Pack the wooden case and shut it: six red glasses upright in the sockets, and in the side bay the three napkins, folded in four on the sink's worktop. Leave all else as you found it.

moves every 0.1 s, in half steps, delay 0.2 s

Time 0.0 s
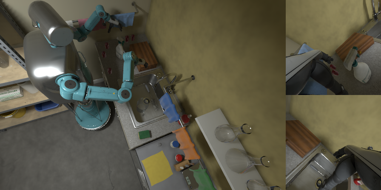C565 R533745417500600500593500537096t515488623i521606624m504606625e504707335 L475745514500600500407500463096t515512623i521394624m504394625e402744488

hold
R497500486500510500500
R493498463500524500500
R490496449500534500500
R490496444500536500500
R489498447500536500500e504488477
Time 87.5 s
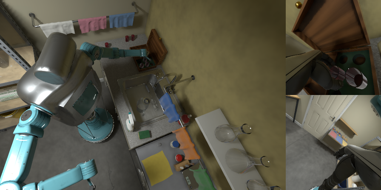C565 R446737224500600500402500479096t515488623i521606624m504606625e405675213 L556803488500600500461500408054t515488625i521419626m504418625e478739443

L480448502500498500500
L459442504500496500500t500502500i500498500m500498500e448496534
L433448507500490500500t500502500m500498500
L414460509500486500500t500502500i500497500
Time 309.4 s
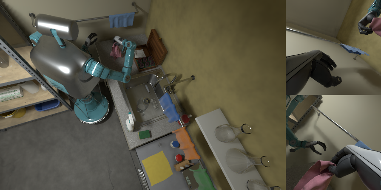C565 R477763492464587532435451559000t515543622i521555624m504554623e503774408 L427780522566503575499600497033t515477624i521429625m504429625e336795445

hold
hold
hold
R500496500 L500496500
R500486500e503484498 L500486500e505488493
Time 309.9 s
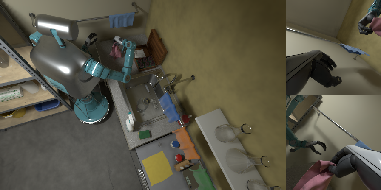C565 R477763492464587532435451559000t515543622i521555624m504554623e503774408 L427780522566503575499600497033t515477624i521429625m504429625e336795445

R500470500e509462491 L500472500e508472489
R499456498e512446489 L499458498e508460489
R499448498e512442493 L499448498e506458490
R500450500e509446495 L500448500e507458492
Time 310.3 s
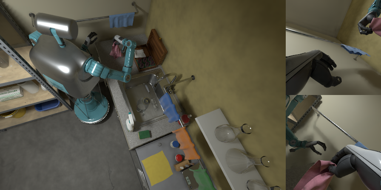C565 R477760492464587532435451559000t515543622i521555624m504554623e504770408 L427776522566503575499600497033t515477624i521429625m504429625e337792444

R498452501e506448494 L500452500e505458493
R500456500502500499500e503450494 L500458500e504458495
R500458500e503452494 L500458500e504458495
R500462500e502454495 L500460500e505458497
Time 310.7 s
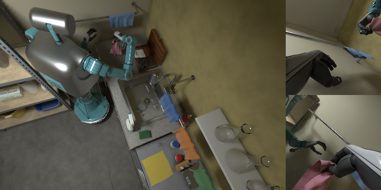C565 R477749492464587532435451559000t515543622i521555624m504554623e506758407 L427766522566503575499600497033t515477624i521429625m504429625e338783442

R501460502e503452496 L500460500e504458495
R501458502e503452496 L500460500e504458495
R500460500e503452496 L500462500e504458495
R500472500e500458491 L500472500e505458497
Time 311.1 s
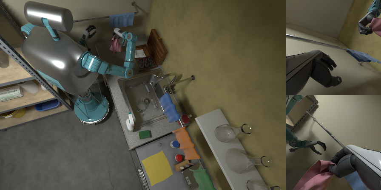C565 R477740492464587533435451558000t515543622i521555624m504554623e507748406 L427757522566503575499600497033t515477624i521429625m504429625e339774441

R500488500498500501500e501474493 L500486500e505474497
hold
L501500502
hold
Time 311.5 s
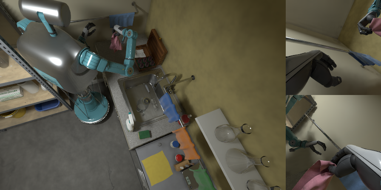C565 R477734492464587533435451558000t515543622i521555624m504554623e507740404 L427751522566503575499600497033t515477624i521429625m504429625e340766440

hold
hold
hold
hold
hold
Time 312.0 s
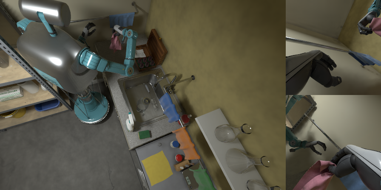C565 R477734492464587532435452559000t515543622i521555624m504554623e507740404 L427751522566503575499600497033t515477624i521429625m504429625e340766440

hold
hold
hold
hold
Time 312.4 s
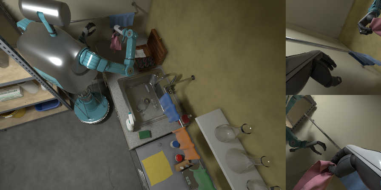C565 R477734492464587532435452559000t515543622i521555624m504554623e507740404 L427751522566503575499600497033t515477624i521429625m504429625e340766440

hold
hold
hold
hold
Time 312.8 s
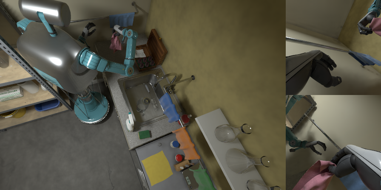C565 R477734492464587532435452559000t515543622i521555624m504554623e507740404 L427751522566503575499600497033t515477624i521429625m504429625e340766440

B500499497
B499499489
B498498477
B498497465
B498496454
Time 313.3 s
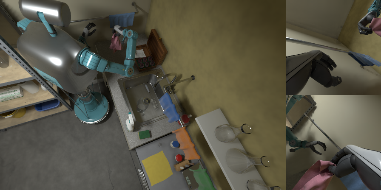C565 R478734491464587533436452560000t515543622i521555624m504554623e507740403 L429751521567503574499600497033t515477624i521429625m504429625e341766441

B497495445
B497494437
B496494430
B496494426
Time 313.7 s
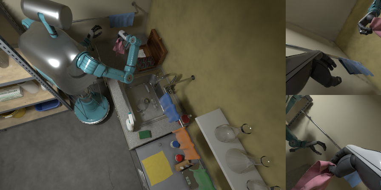C565 R490734478469587537445452568000t515543622i521555624m504554623e506740386 L445751514576503565498600497033t515477624i521429625m504429625e347766446

B496494424
B496494424
B496494426
B496494430
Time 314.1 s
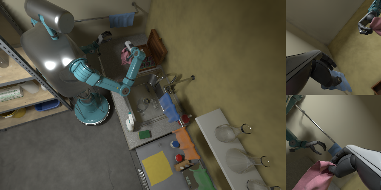C565 R505734452478587543461451578000t515543622i521555624m504554623e501740359 L469751498589503546498600497033t515477624i521429625m504429625e359766453

B497494436
B497495443
B497496452
B498497462
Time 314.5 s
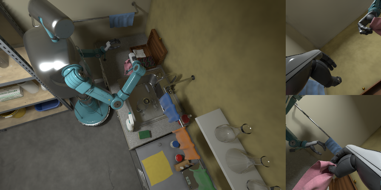C565 R513734425488587547479451585000t515543622i521555624m504554623e490740335 L488751477596503526497600498033t515477624i521429625m504429625e371766457

B499497473
B500498485
hold
hold
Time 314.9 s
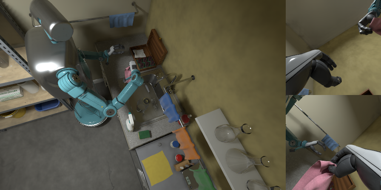C565 R516734409494587548489451587000t515543622i521555624m504554623e481740322 L497751464599503514497600498033t515477624i521429625m504429625e378766458

hold
hold
hold
hold
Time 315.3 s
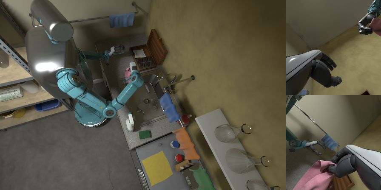C565 R516734408494587548490452587000t515543622i521555624m504554623e481740322 L498751463599503513497600498033t515477624i521429625m504429625e379766458

hold
hold
hold
hold
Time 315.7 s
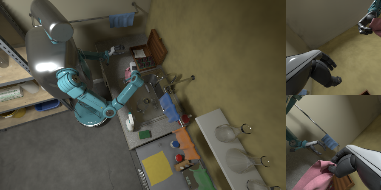C565 R516734408494587548490452587000t515543622i521555624m504554623e481740322 L498751463599503513497600498033t515477624i521429625m504429625e379766458

hold
hold
hold
hold
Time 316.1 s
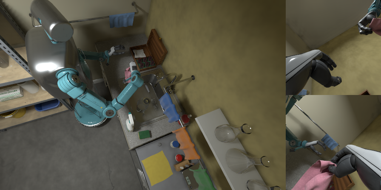C565 R516734408494587548490452587000t515543622i521555624m504554623e481740322 L498751463599503513497600498033t515477624i521429625m504429625e379766458

hold
hold
hold
hold
